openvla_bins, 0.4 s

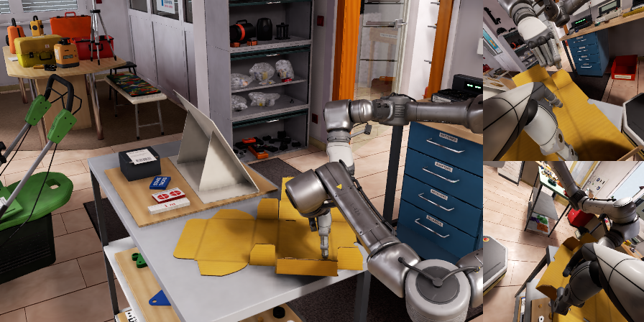R 287 96 1297, 2 92 39, -10 39 -91, 12, tips 16 31 122, 18 71 123, 7 47 80, -11 44 71. L 222 204 1194, 23 90 37, -17 42 -89, 62, tips 10 3 134, 16 -104 137, 7 -47 80, -11 -43 71. Base. Camera 692, -2 -92 -39

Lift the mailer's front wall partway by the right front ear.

129 129 129 128 128 128 29 128 128 128 128 128 128 128 128 128 128 128 128 128 130 128 128 128 128 156 128 128 128 128 128 128 128 128 128 128 128 128 128 128 128
